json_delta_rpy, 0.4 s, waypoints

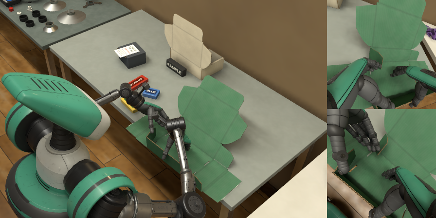R 506 5 818, -34 5 -94, 92 23 -32, 96, tips 15 -8 123, 21 105 124, 4 106 125, -13 107 121, -28 103 103. L 531 102 866, -20 -79 -58, -92 -5 39, 96, tips 15 12 123, 21 -104 125, 4 -106 125, -12 -107 122, -28 -104 102. Base. Camera -233 -795 2066, 48 56 -68, 76 -65 1

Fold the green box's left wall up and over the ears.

{"right": {"position": {"x": 0.0, "y": -0.6, "z": -7.6}, "rotation": {"roll": -0.1, "pitch": 1.7, "yaw": 0.1}, "grip": 0.99, "thumb": {"thumb_x": -0.3, "thumb_y": 0.3, "thumb_z": 0.5}, "index": {"index_x": 0.1, "index_y": 0.8, "index_z": 0.0}, "middle": {"middle_x": -0.1, "middle_y": 12.0, "middle_z": -2.0}, "ring": {"ring_x": -0.4, "ring_y": 0.7, "ring_z": 0.4}, "little": {"little_x": -0.3, "little_y": 2.0, "little_z": -1.8}}, "left": {"position": {"x": -51.3, "y": 69.3, "z": 4.3}, "rotation": {"roll": -7.6, "pitch": -9.5, "yaw": 4.9}, "thumb": {"thumb_x": -0.1, "thumb_y": -0.1, "thumb_z": -0.1}, "index": {"index_x": 0.0, "index_y": -1.9, "index_z": -1.0}, "middle": {"middle_x": 0.3, "middle_y": -0.5, "middle_z": 0.3}, "ring": {"ring_x": -0.1, "ring_y": -0.7, "ring_z": -0.2}, "little": {"little_x": 0.2, "little_y": -0.1, "little_z": -0.5}}, "base": {"forward": 0.1, "left": 0.0, "turn_left": 0.0}}
